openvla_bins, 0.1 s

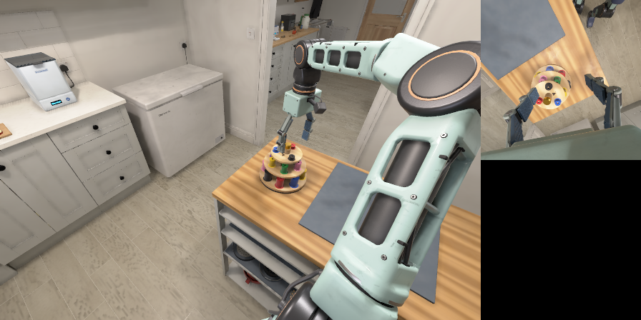R 183 -61 725, 1 76 65, -80 39 -45, 110. Base. Camera 1582, 0 -76 -65

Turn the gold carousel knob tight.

done
